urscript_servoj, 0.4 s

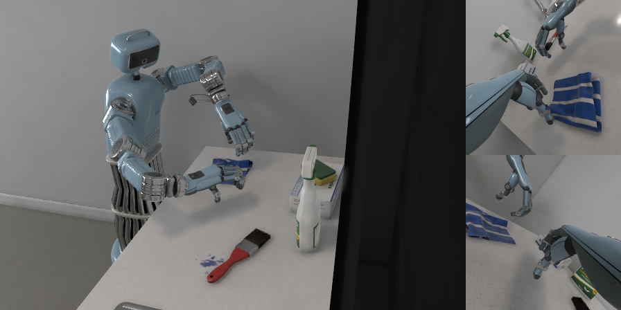R joints 70 70 -12 21 120 -89 -81, 648 -465 59, 27 28 -92, 64 67 39, 59, tips 16 52 128, 25 127 128, 6 128 127, -11 128 122, -28 131 106. L joints 121 17 -73 62 82 -66 27, 606 -241 92, -3 22 -98, -69 70 17, 60, tips 16 -51 128, 25 -128 127, 7 -127 127, -11 -128 123, -27 -131 106. Torso joints 253. Camera 1050 -1419 758, -31 81 -49, 95 32 -8
servoj([1.2173, 1.2191, -0.2174, 0.3681, 2.0933, -1.5523, -1.4068]) # right
rq_move(117) # right
set_thumb([0.016, 0.052, 0.128]) # right
set_index([0.025, 0.127, 0.128]) # right
set_middle([0.006, 0.128, 0.127]) # right
set_ring([-0.011, 0.128, 0.122]) # right
set_little([-0.028, 0.131, 0.106]) # right
servoj([2.1104, 0.2886, -1.2701, 1.0738, 1.4312, -1.1581, 0.4631]) # left
rq_move(114) # left
set_thumb([0.016, -0.051, 0.128]) # left
set_index([0.025, -0.128, 0.127]) # left
set_middle([0.007, -0.127, 0.127]) # left
set_ring([-0.011, -0.128, 0.123]) # left
set_little([-0.027, -0.131, 0.106]) # left
set_torso([0.253])

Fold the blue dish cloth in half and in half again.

servoj([0.7803, 1.4066, -0.1261, 1.0068, 2.2194, -1.2503, -1.0740]) # right
rq_move(118) # right
set_thumb([0.016, 0.051, 0.127]) # right
set_middle([0.006, 0.127, 0.127]) # right
set_little([-0.028, 0.130, 0.106]) # right
servoj([2.1105, 0.2895, -1.2701, 1.0764, 1.4306, -1.1584, 0.4650]) # left
rq_move(112) # left
set_little([-0.027, -0.130, 0.106]) # left
